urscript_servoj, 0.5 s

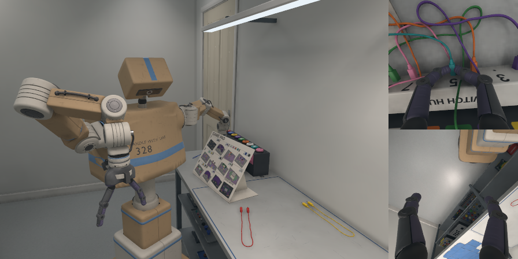R joints 145 41 -131 118 -72 33 68, 337 -321 270, 0 0 -100, 0 100 0, 126, tips 0 -74 146, 0 74 147. L joints 85 122 -123 61 -58 21 -1, -88 724 31, 0 -1 -100, -82 57 -1, 3, tips 0 9 144, 0 -11 145. Torso joints 512. Base. Camera 969 -683 699, -66 71 -25, 73 68 0
servoj([2.5267, 0.7221, -2.2816, 2.0540, -1.2492, 0.5768, 1.1786]) # right
rq_move(0) # right
set_thumb([0.000, -0.074, 0.146]) # right
set_index([0.000, 0.074, 0.147]) # right
servoj([1.4862, 2.1208, -2.1465, 1.0596, -1.0059, 0.3626, -0.0105]) # left
rq_move(248) # left
set_thumb([0.000, 0.009, 0.144]) # left
set_index([0.000, -0.011, 0.145]) # left
set_torso([0.512])
set_base([0.000, 0.000, 0.0000])

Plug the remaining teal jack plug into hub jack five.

servoj([2.5259, 0.7191, -2.2801, 2.0533, -1.2487, 0.5776, 1.1810]) # right
servoj([1.4981, 2.0740, -2.1754, 0.9903, -0.9943, 0.3990, -0.0150]) # left
rq_move(255) # left
set_thumb([0.000, -0.023, 0.123]) # left
set_index([0.000, 0.035, 0.108]) # left
set_base([0.000, 0.000, -0.0004])
